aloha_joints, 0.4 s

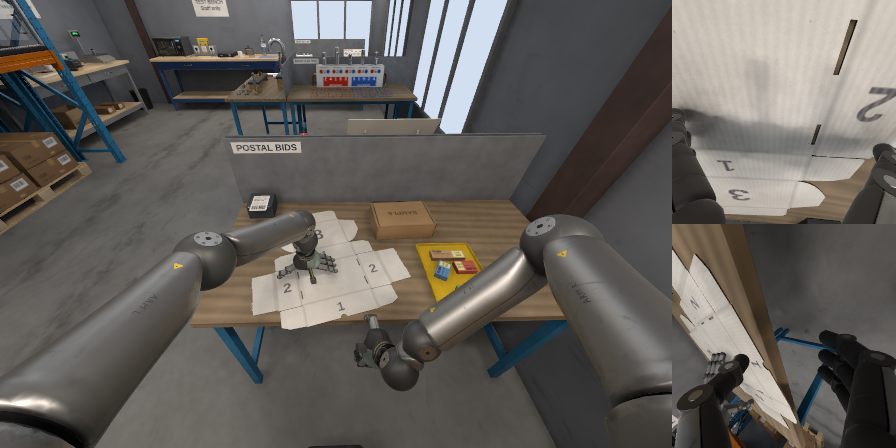R joints 84 25 -143 120 -11 -64 -24, 445 -100 25, 61 15 -78, -79 13 -59, 80, tips 0 -50 145, 23 48 146, 0 48 146, -23 48 146. L joints 75 1 -110 39 -58 -6 55, 695 90 10, 23 6 -97, -23 97 0, 126, tips 0 102 125, 23 -102 129, 0 -102 129, -23 -102 129. Torso joints 812. Base. Camera 141 -3 746, 75 -2 -67, -3 -100 0
[1.315, 0.026, -1.925, 0.683, -1.006, -0.096, 0.962, 1.00, 0.000, 0.102, 0.125, 0.023, -0.102, 0.129, 0.000, -0.102, 0.129, -0.023, -0.102, 0.129, 1.461, 0.438, -2.491, 2.098, -0.196, -1.122, -0.424, 0.64, 0.000, -0.050, 0.145, 0.023, 0.048, 0.146, 0.000, 0.048, 0.146, -0.023, 0.048, 0.146, 0.812, 0.000, 0.000, 0.000]

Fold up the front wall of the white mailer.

[1.279, -0.044, -1.968, 0.531, -1.023, 0.046, 0.812, 1.00, 0.000, 0.102, 0.125, 0.023, -0.102, 0.129, 0.000, -0.103, 0.129, -0.023, -0.103, 0.129, 1.463, 0.439, -2.493, 2.097, -0.194, -1.118, -0.425, 0.63, 0.000, -0.049, 0.145, 0.023, 0.047, 0.146, 0.000, 0.047, 0.146, -0.023, 0.047, 0.146, 0.812, 0.000, 0.000, 0.000]
